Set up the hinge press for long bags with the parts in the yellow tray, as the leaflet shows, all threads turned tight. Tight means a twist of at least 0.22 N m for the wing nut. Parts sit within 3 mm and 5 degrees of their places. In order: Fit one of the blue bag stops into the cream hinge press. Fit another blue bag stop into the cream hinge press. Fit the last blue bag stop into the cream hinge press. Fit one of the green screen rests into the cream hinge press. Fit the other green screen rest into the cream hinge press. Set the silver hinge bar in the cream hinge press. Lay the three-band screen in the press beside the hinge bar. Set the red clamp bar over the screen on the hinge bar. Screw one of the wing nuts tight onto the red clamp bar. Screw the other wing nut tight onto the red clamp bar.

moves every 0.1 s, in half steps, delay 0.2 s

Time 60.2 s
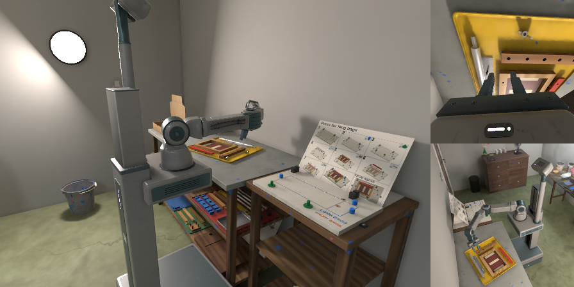C516 R542612645477596516440499420036e541558545

R476506610506514503500e427508604
R482516577504508501500e437510581
R493516543e458512551
R499506518
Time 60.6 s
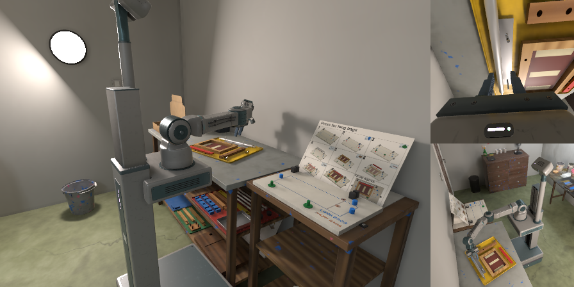C516 R536614669476595521432499427036e527559570

R503500503
hold
hold
hold
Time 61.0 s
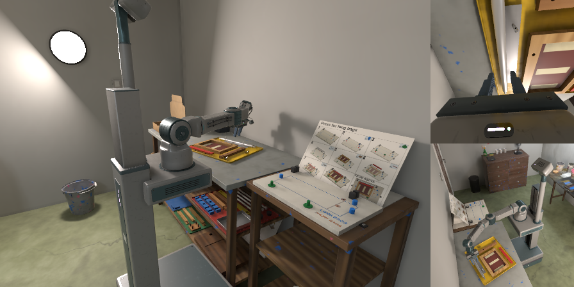C516 R536615672477595522431500427036e521561577

hold
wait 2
R500516494
R500532492500502500500
R501540493
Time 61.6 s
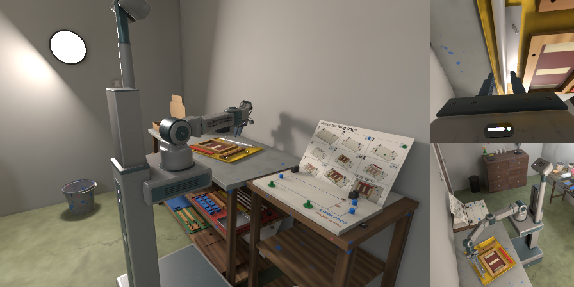C516 R536615672477595522431500427036e521561576

R498538496
R499538499
R501534499
R500526500
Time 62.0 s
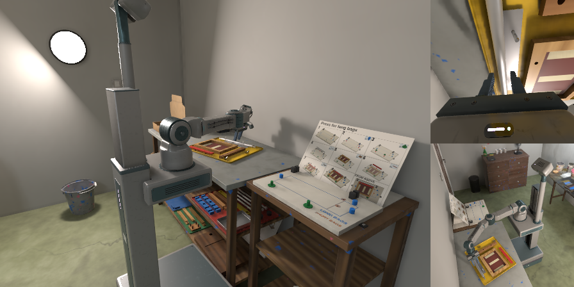C516 R536623671477595522431500428036e523564574

R500514500500500500464
hold
hold
hold
